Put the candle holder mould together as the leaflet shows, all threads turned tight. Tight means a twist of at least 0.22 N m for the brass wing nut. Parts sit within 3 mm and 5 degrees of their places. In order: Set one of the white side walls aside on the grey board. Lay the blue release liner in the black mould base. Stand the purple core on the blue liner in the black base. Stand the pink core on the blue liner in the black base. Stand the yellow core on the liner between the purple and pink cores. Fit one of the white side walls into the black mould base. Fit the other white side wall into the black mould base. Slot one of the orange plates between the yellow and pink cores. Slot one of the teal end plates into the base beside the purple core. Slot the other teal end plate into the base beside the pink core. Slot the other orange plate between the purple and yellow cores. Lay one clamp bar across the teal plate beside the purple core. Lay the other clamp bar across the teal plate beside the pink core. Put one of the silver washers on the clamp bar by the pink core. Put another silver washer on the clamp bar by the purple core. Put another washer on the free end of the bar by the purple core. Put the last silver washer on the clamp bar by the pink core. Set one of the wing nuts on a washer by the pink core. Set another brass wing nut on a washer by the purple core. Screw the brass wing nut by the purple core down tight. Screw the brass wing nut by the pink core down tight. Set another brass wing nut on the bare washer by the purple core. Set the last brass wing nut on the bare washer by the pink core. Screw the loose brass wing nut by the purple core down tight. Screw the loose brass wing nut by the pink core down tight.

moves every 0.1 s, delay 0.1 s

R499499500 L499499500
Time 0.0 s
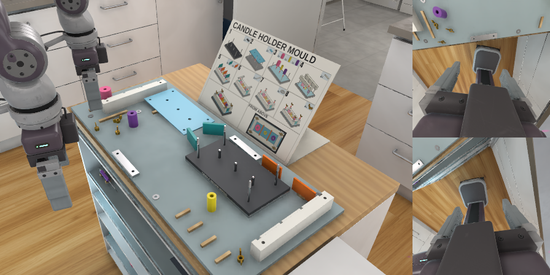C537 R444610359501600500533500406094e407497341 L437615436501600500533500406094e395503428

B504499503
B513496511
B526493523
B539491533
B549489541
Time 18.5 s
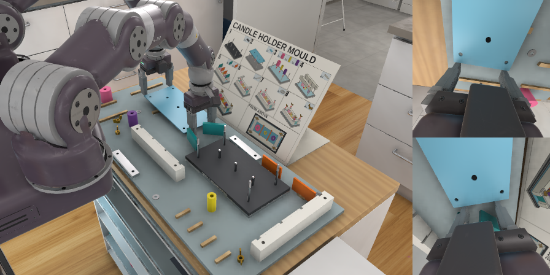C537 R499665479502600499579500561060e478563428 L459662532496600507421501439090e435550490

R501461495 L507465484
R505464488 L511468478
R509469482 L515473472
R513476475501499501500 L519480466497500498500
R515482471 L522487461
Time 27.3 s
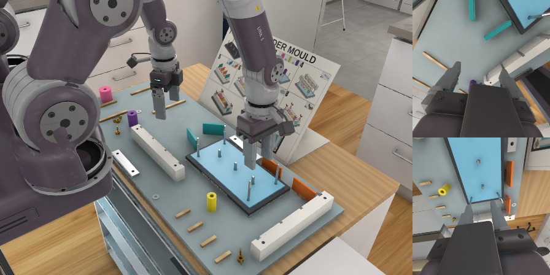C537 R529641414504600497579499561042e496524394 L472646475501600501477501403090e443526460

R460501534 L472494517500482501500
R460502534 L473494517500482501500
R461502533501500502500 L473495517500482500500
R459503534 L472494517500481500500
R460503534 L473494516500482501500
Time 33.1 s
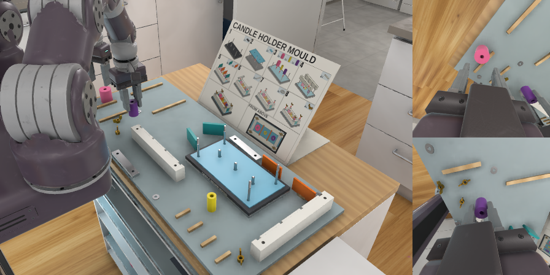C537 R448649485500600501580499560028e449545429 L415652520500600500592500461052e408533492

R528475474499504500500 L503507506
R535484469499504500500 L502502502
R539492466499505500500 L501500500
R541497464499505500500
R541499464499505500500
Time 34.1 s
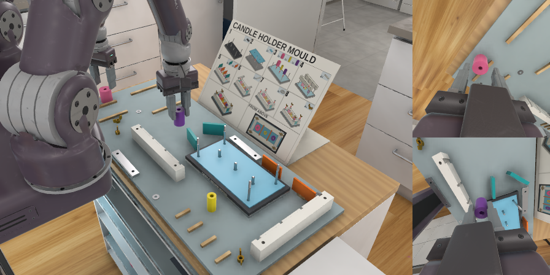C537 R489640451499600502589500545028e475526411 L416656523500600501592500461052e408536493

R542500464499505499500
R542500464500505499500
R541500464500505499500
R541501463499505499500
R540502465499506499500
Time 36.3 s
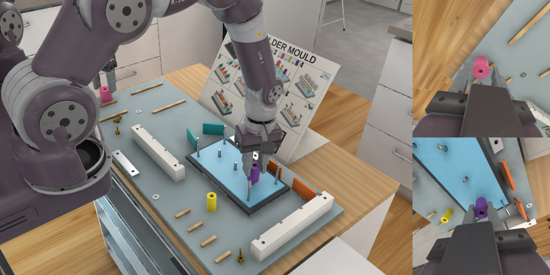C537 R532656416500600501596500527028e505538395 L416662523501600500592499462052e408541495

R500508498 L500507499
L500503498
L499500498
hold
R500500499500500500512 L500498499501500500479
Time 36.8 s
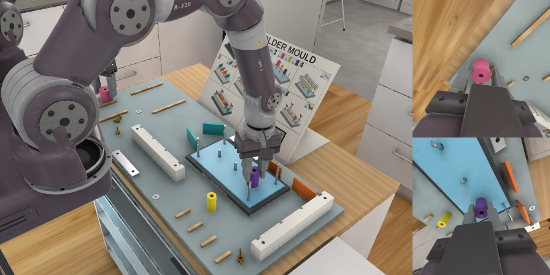C537 R532658416500600501596499527028e505540395 L416664523501600500592499462052e408542496

hold
L500499499
R499499498
hold
hold
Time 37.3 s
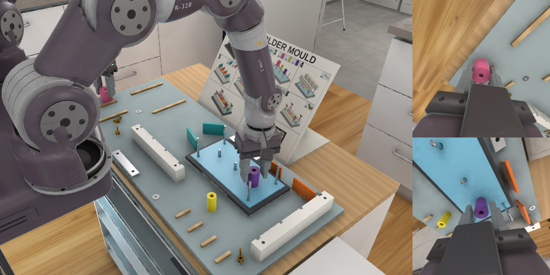C537 R532658416500600501596499527040e505540395 L416664523501600501592499462039e408542496

L500499499500500500490
hold
hold
R500494499 L500494498
R500488499 L502489497
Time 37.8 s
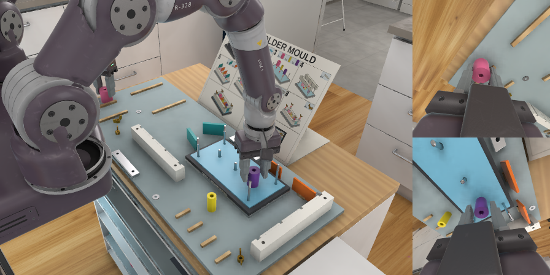C537 R532658416500600501596499527040e505539395 L416663523501600501592499462039e408542496

R500478498 L507482493
R499470497500501500500 L512476488
R499464494500503500500 L520475482
R499461490500505500500 L527477476
R499464485500509500500 L533482470
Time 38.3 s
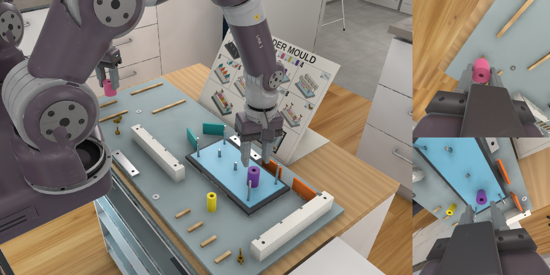C537 R532641413501600501597499523040e500526390 L425652516501600502592500462039e414531488

R498472480499512501500 L537488466499500500500
R498482476499515501500 L540492464
R498490473500517501500 L542494463
R497496471500517501500 L542496463
R497499471499517500500 L542496463
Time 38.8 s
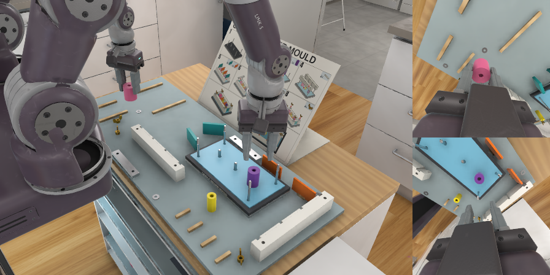C537 R531632400500600501600500494040e497517381 L447648497500600501592500462039e430526475

R497501471499517500500 L541495464
R497501471500518500500 L541495464
R497501472500518500500 L541496463
R497502472499517500500 L541496463
R497501472499517500500 L541496464
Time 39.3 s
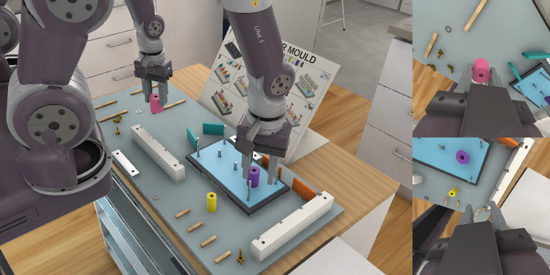C537 R530633385500600501592500461040e497515372 L470645477501600501592500462039e443526461

R497501472500518500500 L541496464
R496502472500518500500 L541495464
R496503472499517500500 L541495464
R496507474499516500500 L541496464
R496512476500515500500 L541498465
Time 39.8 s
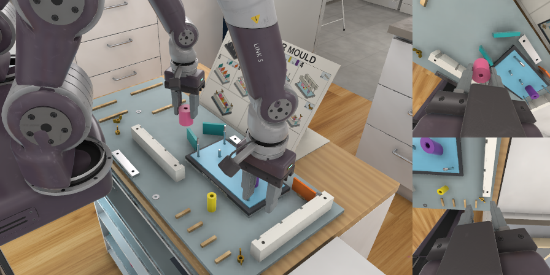C537 R529636369500600501574500433040e499515364 L493643457501600501592500462039e454529446

R497514480500512500500 L539502467500500500500
R498515486499509500500 L534506471
R497513491499506500500 L526511477
R498509495500504500500 L519513483
L511512490
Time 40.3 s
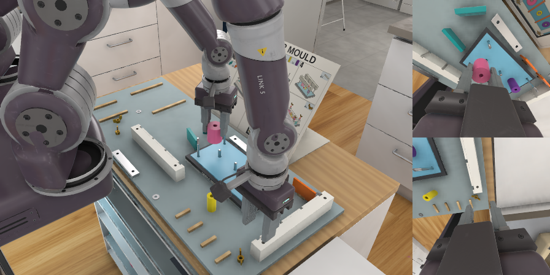C537 R528643362500600501562501422040e504521359 L510647443500600501593501462039e463539437

L506510495
hold
hold
L499499500
hold
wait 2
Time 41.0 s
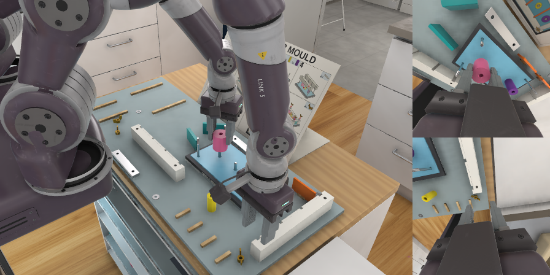C537 R528644362500600501562501422040e504521359 L512650441500600500592500462039e464543437

R498499501 L498499501
L498499502
R498499501 L498499502
hold
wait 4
L498503499
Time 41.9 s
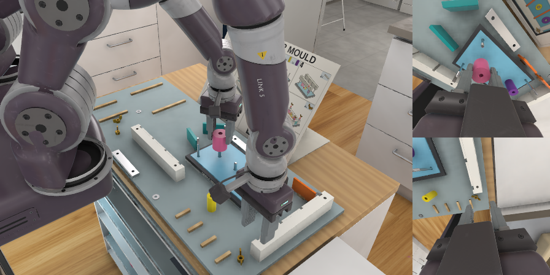C537 R528644362500600501562501422040e504521360 L512650442500600500592500462039e464542437

L498507498500500499500
L499513499
L499516500
L499514500
L498509500
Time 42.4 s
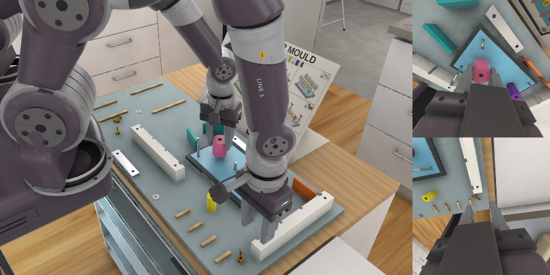C537 R528644362500600501562501422040e504521360 L512657441501600501592499462039e466548437

hold
L498500500500500500512
hold
hold
hold
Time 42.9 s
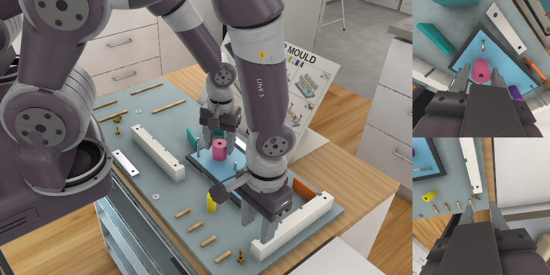C537 R528644362500600501562501422040e504521360 L512659441501600500592499462051e466549437

hold
hold
L499494500
L499488500
L499480499500501499500
L498475497500502500500
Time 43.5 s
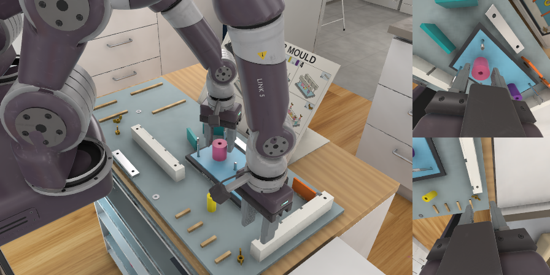C537 R528644362500600501562501422040e504521360 L512654441502600500592499461051e464544437

L498472493500504500500
L497474489500506500484
L496482483500509500500
L495491478500513500500
L495501473500515501500
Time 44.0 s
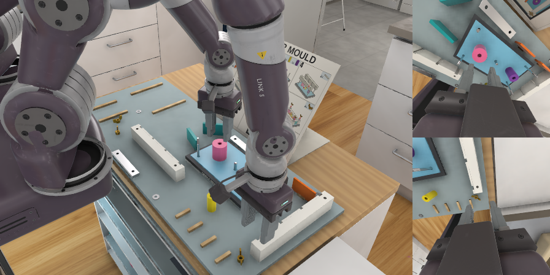C537 R528644362500600501562501422040e504521360 L511643433502600501585499448035e461535432

L495508470500516501500
L495511470499516500500
L494511470499516500500
L494511470500517500500
L494512470500517500500
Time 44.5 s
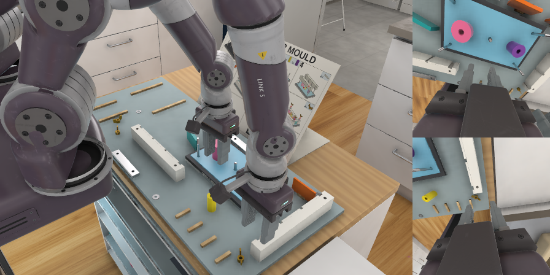C537 R528644362500600501562501422040e504521360 L508649416501600501565500424035e462539422

L494512470500516500500
L495510472499515500500
L495509475499513500500
L496507480500511499500
L497505486500508499500
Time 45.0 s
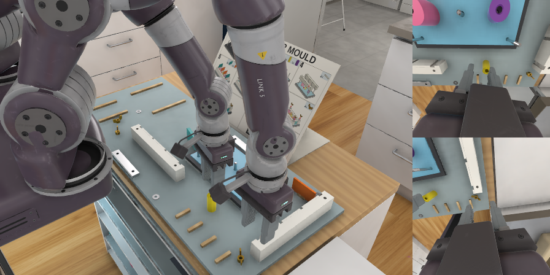C537 R528644362500600501562501422040e504521360 L506655402501600501542500409035e462544412

L498502491499505500500
hold
L498500499
L498500500500500500500
hold
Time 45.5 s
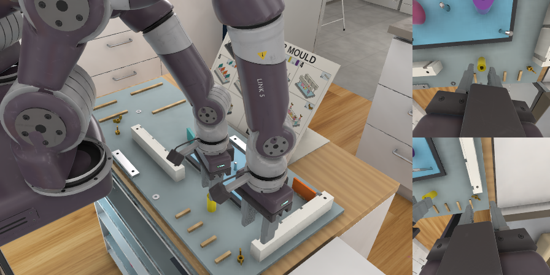C537 R528644362500600501562501422040e504521360 L506656399501600500538500407035e462545411

hold
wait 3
L499503500
L499508499
L499513499
L499516500499500499500
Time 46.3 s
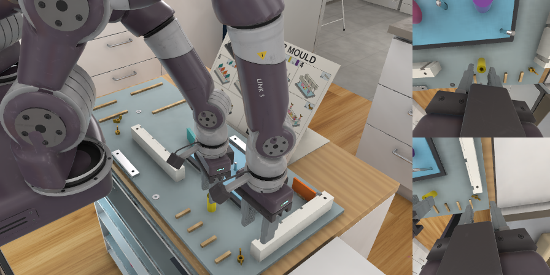C537 R528644362500600501562501422040e504521360 L506660399501600500538500407035e463548411

L499513500
L499507500
L499503500
hold
hold
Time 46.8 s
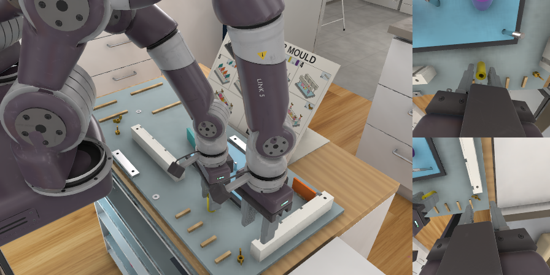C537 R528644362500600501562501422040e504521360 L506664399501600499538499407035e464552411

L499499501500500500478
hold
L498499500
hold
hold
L499499500
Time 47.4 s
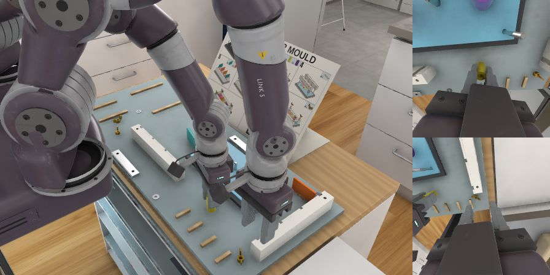C537 R528644362500600501562501422040e504521360 L506664399501600499538499407021e464552411

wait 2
R501501503 L499495501
R505503507 L500489502
R511506511 L502482506
R516509516 L504477511
R522512522499500499500 L508472517
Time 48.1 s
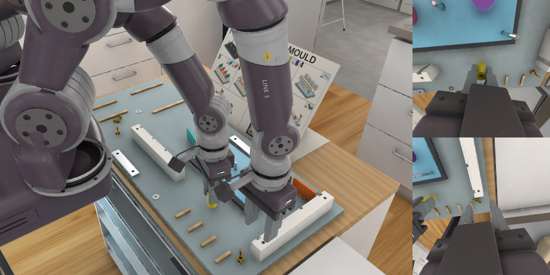C537 R532646366500600501562501422040e507525363 L507658401502600499538499407021e463546413

R527514525 L511471524
R528515527 L515475531
R527515527 L518481536
R524513523 L518490536
R519511518 L516498534
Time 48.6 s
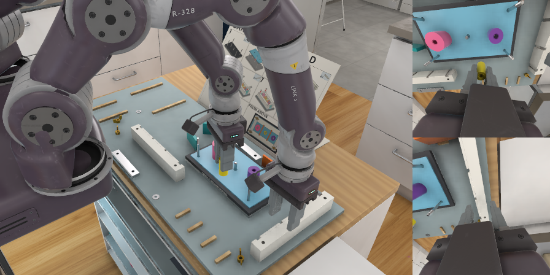C537 R547655380500600499562500422040e515537372 L516646417501600499538498407021e464542424

R513507512 L513504526
R507503508 L509508519
R503500504 L505509512
L501507506
L500504502
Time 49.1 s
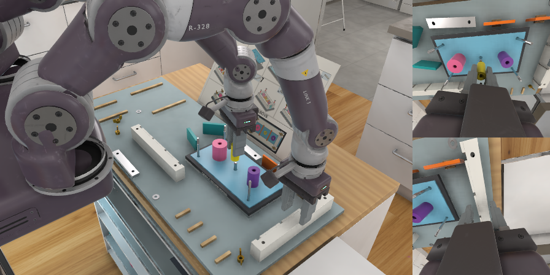C537 R552658385500600500562500422040e516541375 L521649428501600499538499407021e467548429

hold
hold
hold
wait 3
R499503499 L499502500
R499508498 L499507500
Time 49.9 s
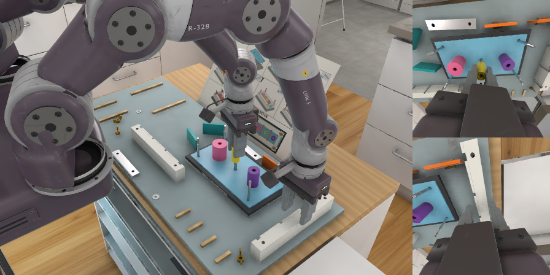C537 R552658385501600500562500422040e517541375 L522650428501600499538499407021e467549429

R499513499 L499514500
R499515500 L498517500
R499511500 L499513500
R498507500 L499509500
hold
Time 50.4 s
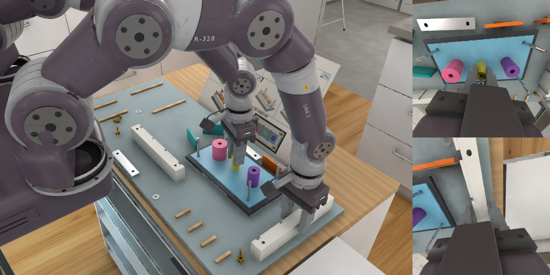C537 R552665384500600500562500422040e519547375 L522658428501600499538499407021e469555429

hold
hold
R499499500500500500478 L498499500500500500511
hold
hold
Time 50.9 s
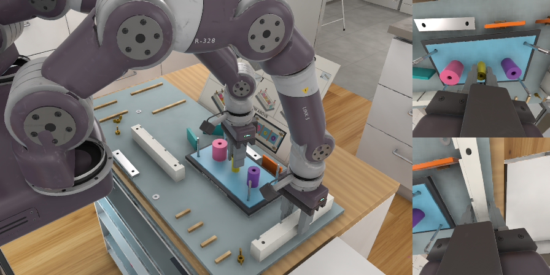C537 R552665384500600500562500422027e519547375 L522658428501600500538499407032e469555429

hold
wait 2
R499494500 L499494501
R499488500 L499487501
R499478500 L497478501
R498468501500499500500 L495470501500502500500
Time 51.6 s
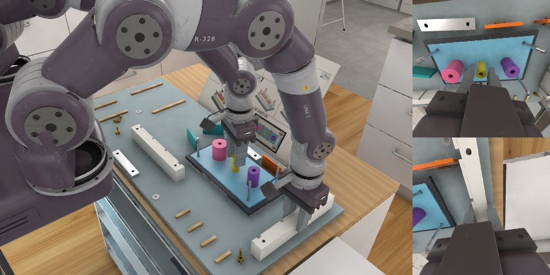C537 R553662384500600500562500422027e517543374 L522655428501600499538499407032e468550429

R497460503500498500500 L491466502500505500500
R496456505500496500500 L487465504500508500508
R495459509500492500500 L481471506500512500500
R494465513500489500500 L478478507500514500500
R492474516500486500500 L475488508501516501500
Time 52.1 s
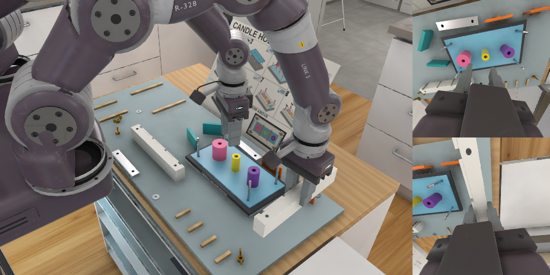C537 R551642387501600500569499428027e509527375 L515638430502600499523499403040e461534431

R491482519500484500500 L474495509501517501500
R491488520500483500500 L473499510500518501500
R491493520500482500500 L473501510500518500500
R491496520500483500500 L473502509500518500500
R490497521500483500500 L473502509500518501500
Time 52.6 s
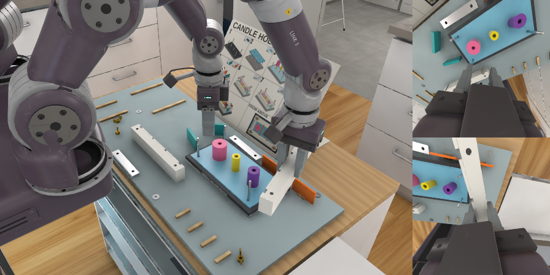C537 R547635398501600500588499453027e505524380 L501637435502600500490500400040e454526433

R490497521501482500500 L472502509500518501500
R491497520501482500500 L473501509500518500500
R491497520500483500500 L474501510501517500500
R490498520500483500500 L473502510501518500500
R489498520500483500500 L473503509500518500500
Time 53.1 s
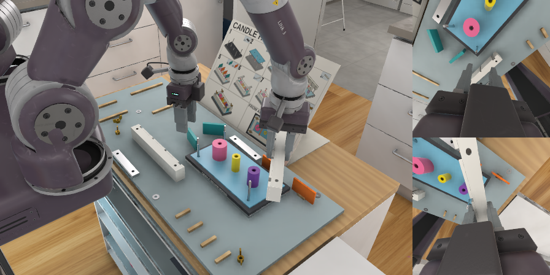C537 R542634409501600500599499486027e502524386 L487638440502600500457501410040e449522437

R490497520500483500500 L473504509500517500500
R490497520500483500500 L473507509500517501500
R490498520501483500500 L474512509500517501500
R491498520501483500500 L477518508501515500500
R491498520500483500500 L480524507501513500500
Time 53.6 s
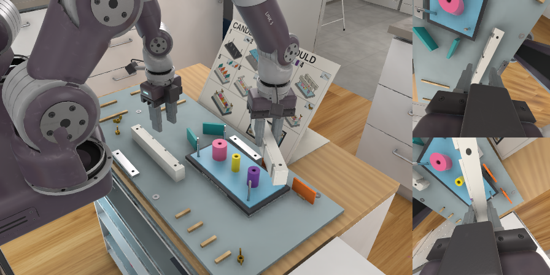C537 R537634420500600500598499519027e499525393 L473643446501600500430501429040e446522441

R490499519500483500500 L486526505500509500500
R491500519500483500500 L490525503500506500500
R491504519500483500500 L494520501
R491508517501485500500 L497513500
R493511514501488500500
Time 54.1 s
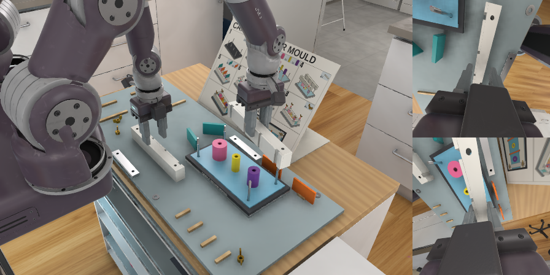C537 R532636431500600500587500550027e497528399 L467656448501600500421501439040e451532444

R494512511500491500500 L499501499
R496511507500493500500
R497508503
R498503501501499500500
hold
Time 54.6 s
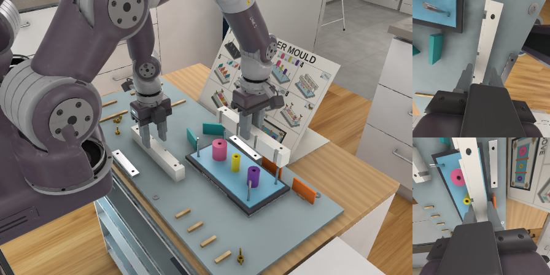C537 R530642436500600500579500561027e497533402 L467657447501600500421501438040e451532444

L499499500500501500500
hold
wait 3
L499499499
R499499499
hold
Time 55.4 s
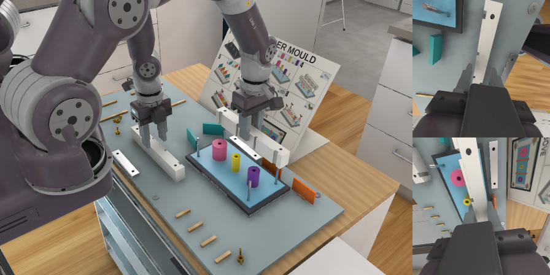C537 R530642436500600501579500561027e497533402 L467657447501600500421501439040e451532444

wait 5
R500501499
R500504499500500499500
R500506500
R499505500
R499502500
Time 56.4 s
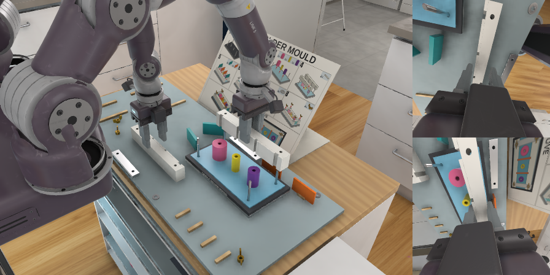C537 R530645436501600500579499561027e498535403 L467657447501600500421501439040e451532444

hold
hold
R500501499500500502500 L500504499
R501504499500500504500 L500509499
R502506499500500503500 L500513500
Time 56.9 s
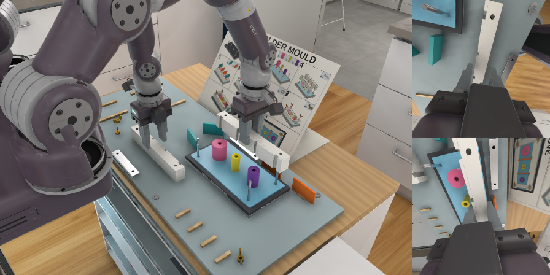C537 R531646436498600500579501561027e499537403 L467659447501600500421501439040e452534444

R502506499 L500515500
R502505499 L500512499
R501505499 L500507499
R500506499500500497500 L499503499
R498506499500500496500 L500501500500499500479
